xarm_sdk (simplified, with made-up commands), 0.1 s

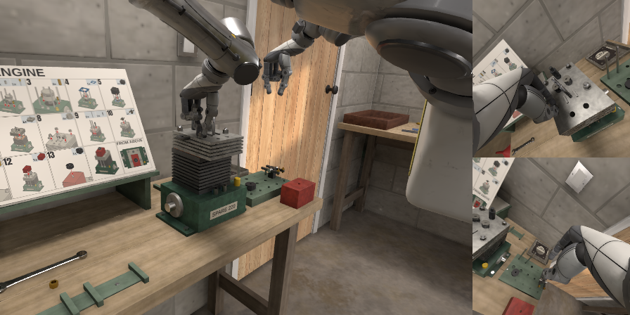R 592 -248 352, 0 0 -100, 100 -1 0, 12, tips 15 30 134, 16 70 136, 7 47 81, -11 44 71. L 612 17 255, 0 1 -100, -100 2 0, 0, tips 17 -39 134, 18 -59 135, 7 -47 75, -11 -44 66. Base. Camera 42 512 422, 64 -71 -29, -73 -68 6
right.set_servo_cartesian([592.2, -248.0, 352.3, 179.9, -0.1, 89.5])
right.set_gripper_position(99)
right.move_thumb(15.2, 30.4, 134.5)
right.move_index(16.2, 70.2, 136.0)
right.move_middle(7.1, 47.0, 80.5)
right.move_ring(-10.8, 43.6, 71.2)
left.set_servo_cartesian([611.9, 17.0, 255.3, 179.8, 0.7, -91.4])
left.set_gripper_position(0)
left.move_thumb(16.7, -39.3, 133.6)
left.move_index(17.8, -59.2, 135.0)
left.move_middle(6.9, -47.2, 74.7)
left.move_ring(-10.6, -43.7, 66.3)
base.move(0.0, 0.0, 0.0)

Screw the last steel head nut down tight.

right.set_servo_cartesian([591.9, -248.2, 352.2, 179.8, -0.1, 89.5])
right.set_gripper_position(95)
right.move_thumb(15.5, 30.4, 134.5)
right.move_index(16.1, 70.2, 136.0)
right.move_middle(7.1, 46.9, 80.6)
right.move_ring(-10.8, 43.2, 70.7)
left.set_servo_cartesian([611.1, 18.0, 254.5, 179.9, 0.2, -117.9])
left.move_thumb(17.7, -48.3, 130.6)
left.move_index(19.6, -48.2, 131.0)
left.move_middle(6.9, -47.2, 71.7)
left.move_ring(-10.6, -44.7, 63.3)
base.move(-0.1, 0.1, 0.0)
